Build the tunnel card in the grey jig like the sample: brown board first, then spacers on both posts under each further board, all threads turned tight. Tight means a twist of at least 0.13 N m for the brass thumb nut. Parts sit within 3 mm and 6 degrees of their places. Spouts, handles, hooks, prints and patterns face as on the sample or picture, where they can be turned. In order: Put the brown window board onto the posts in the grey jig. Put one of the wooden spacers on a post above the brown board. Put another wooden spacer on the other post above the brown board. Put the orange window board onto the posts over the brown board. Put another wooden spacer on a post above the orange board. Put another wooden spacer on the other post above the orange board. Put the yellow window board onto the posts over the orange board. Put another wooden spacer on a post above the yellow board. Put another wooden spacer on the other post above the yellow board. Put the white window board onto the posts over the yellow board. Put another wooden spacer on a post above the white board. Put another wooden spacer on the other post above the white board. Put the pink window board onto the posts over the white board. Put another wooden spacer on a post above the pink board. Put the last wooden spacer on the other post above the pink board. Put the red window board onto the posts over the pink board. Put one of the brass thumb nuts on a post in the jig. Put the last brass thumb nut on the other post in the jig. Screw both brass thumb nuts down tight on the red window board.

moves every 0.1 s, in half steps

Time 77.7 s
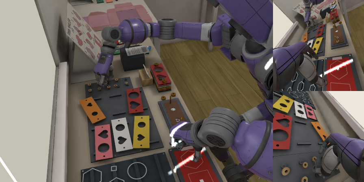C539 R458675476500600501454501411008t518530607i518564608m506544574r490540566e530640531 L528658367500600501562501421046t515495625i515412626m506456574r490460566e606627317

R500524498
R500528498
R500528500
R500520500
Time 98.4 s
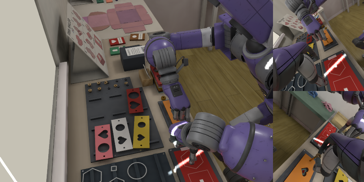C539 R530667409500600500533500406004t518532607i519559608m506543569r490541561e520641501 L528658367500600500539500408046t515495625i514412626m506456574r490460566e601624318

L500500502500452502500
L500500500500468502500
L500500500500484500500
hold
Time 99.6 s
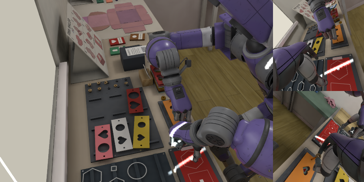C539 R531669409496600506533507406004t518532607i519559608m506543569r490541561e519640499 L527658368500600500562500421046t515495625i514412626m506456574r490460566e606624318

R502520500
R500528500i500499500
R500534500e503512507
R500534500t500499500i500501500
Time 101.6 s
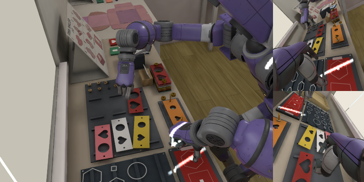C539 R482663442500600503479503402009t517530607i518564608m506543574r490540566e525637521 L528658368500600500562500421046t515495625i514412626m506456574r490460566e606624318

R401500565500534502500
R401500565500532502500
R399502565498532502500e497486495
R401506563498532502500
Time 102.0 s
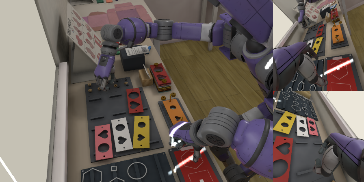C539 R460664456501600501455502411009t517530607i518564608m506543574r490540566e525635521 L528658368500600500562500421046t515495625i514412626m506456574r490460566e606624318

R401516565500534502500
R406530560500532502500
R415540554500528502500
R434542542500522502500
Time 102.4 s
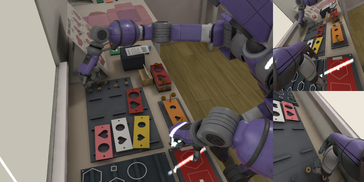C539 R441671469501600500436501423009t517530607i518564608m506543574r490540566e522635515 L527658368500600500562500421046t515495625i514412626m506456574r490460566e606624318

R458532524500514502500
R480518510500506502500
R491508502502502502500
hold
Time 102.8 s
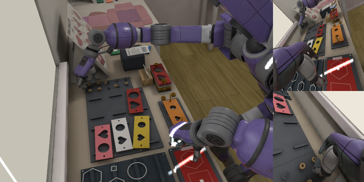C539 R437674472500600500432500426009t517530607i518564608m506543574r490540566e521635510 L528658368500600500562500421046t515495625i514412626m506456574r490460566e606624318

R500500498
hold
hold
R500502500
R500506500
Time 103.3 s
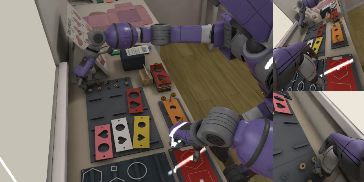C539 R437674472500600500432500426009t517530607i518564608m506543574r490540566e521635510 L528658368500600500562500421046t515495625i514412626m506456574r490460566e606624318

R500516500
R500524500
R498528500
R500528500
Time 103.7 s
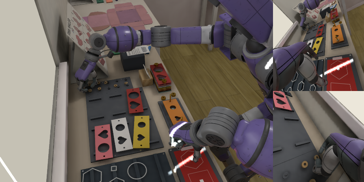C539 R437679472500600500432500426009t517530607i518564608m506543574r490540566e521638510 L528658368500600500562500421046t515495625i514412626m506456574r490460566e606624318

R500520498
R500512500t500503500i500497500
Rt500505500i501495500
R500502500i501495500
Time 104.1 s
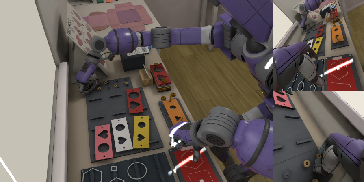C539 R437682472500600500432500426004t517533607i518561608m506543574r490540566e521639510 L528658368500600500562500421046t515495625i514412626m506456574r490460566e606624318

Rt500501500i501495500
Rt500499499i500498499
Rt501500498m500501498r500500498
Rt501503499i500498499m500500497r500500497
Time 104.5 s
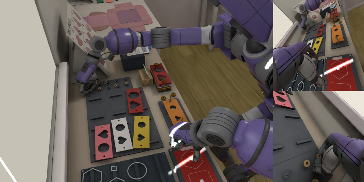C539 R437682472500600500432500426005t517532606i518559608m506543573r490540565e521639510 L528658367500600500562500421046t515495625i514412626m506456574r490460566e606624318

Rm500500497
Rm500500498r500501498
hold
R500496500 L497500504500496500500t500499500i501500500
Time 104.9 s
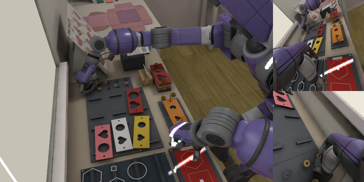C539 R437682472500600500432500426004t518533607i518559608m506544570r490541562e521639510 L527658368500600500562500422046t515495625i514412626m506456574r490460566e606624318

R500486500 L492500511500492500500t500498500i501501500m500500498r500499498
R502468500 L478500526500484500500m500500501r500499500
R507452497 L464500544500474500500t500498500i500502500m500500499r500500499
R524444491500496500500e508476530 L449500561500462500500t500500499i500500499m500500501r500501501
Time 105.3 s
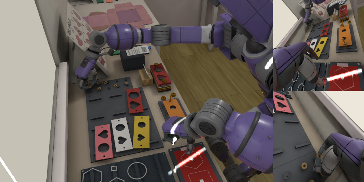C539 R438674471500600500433500426004t518533607i518559608m506544570r490541562e521637511 L522658375500600500574500433043t515493625i515414626m506456574r490459565e601623318

R546444485500492500500 L438502573500454500500t500499500i500501500
R572462478500490500500 L432508582500450500500t500497500i500503500m500500498r500500499e412468533
R594480470498486500500 L429518586500446502500t499500500i499500500m500500501r500499500e401466545
R607494467498484498500 L430532584500446502500t500501500i500499500m500500501r500500501e394476558
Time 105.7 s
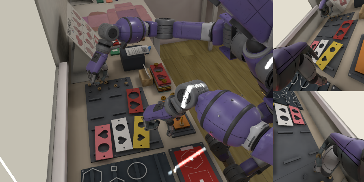C539 R452667467499600500438500421004t518533607i518559608m506544570r490541562e526635524 L509660390501600500592499460040t515491625i515415626m506456573r490460565e582617326

R612500464498482498500 L433544580500448502500r500500501
R610500463498482498500 L444544564500458502500t500501500
R610500463500484498500 L457540550500468502500
R610500463500484498500 L474528529500480502500
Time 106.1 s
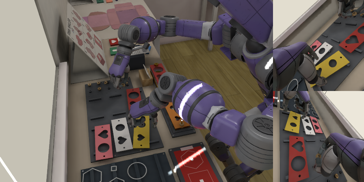C539 R479666458499600501450500414004t518533607i518559608m506544570r490541562e533637535 L496670406500600500600500493043t515493624i515414626m506456575r490460566e563617339

R612502464498482498500e519496526 L487514514500490502500
R614502462498482498500 L495506505500496500500
R612500462500482498500 L500502502
R612500462500482498500
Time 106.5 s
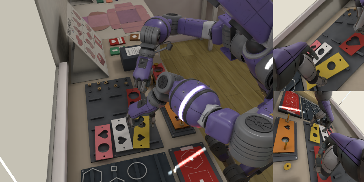C539 R501667451499600500460500408004t518533607i518559608m506544570r490541562e536637540 L494671407500600500600500496043t515493624i515414626m506456575r490460566e560618342

R605500466498484498500
R592500470498486498500
R572500476500488498500
R544500485
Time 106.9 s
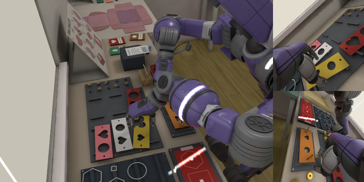C539 R522667444500600501470500404004t518533607i518559608m506544570r490541562e536638539 L495671407500600500600500496043t515493624i515414626m506456575r490460566e560618342

R520500492498496500500
R507500497
R502502498500500498500
hold
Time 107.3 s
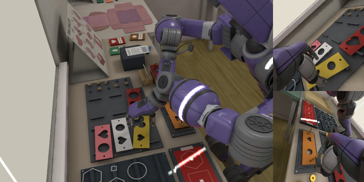C539 R523667443500600500471500404004t518533607i518559608m506544570r490541562e536638538 L495671407500600500600500496043t515493624i515414626m506456575r490460566e560618342

R500500500
hold
R502502500 L502504498
R504506499 L504512499
R504510499 L502524498
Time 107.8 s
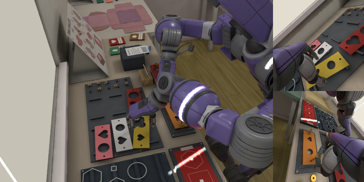C539 R524667443500600500471500404004t518533607i518559608m506544570r490541562e536638538 L495672406500600500600500496043t515493624i515414626m506456575r490460566e560619341

R502516500 L500532500e498512500
R500520500 L500526500e498508502
R500524500 L502516500t500498500i500502500e497502504
R500532500 L500508500t500496500i500504500e500500500
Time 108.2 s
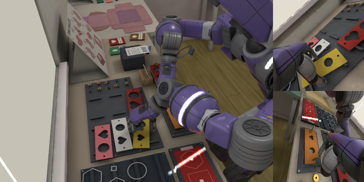C539 R524671443500600500471500404004t518533607i518559608m506544570r490541562e536640539 L495678406500600500600500496042t515493624i515414626m506456575r490460566e560620341

R500538500t499501499m500500499r500500499 Lt500496500e500506498
R500532500t500501500i500499500r500500499 L500502500t500496500i500504500
R500518500t500499500i500501500m500500501r500500501 Lt500496500i500504500
R500508500i500502500m500500501r500500501 Lt500501500i499500500
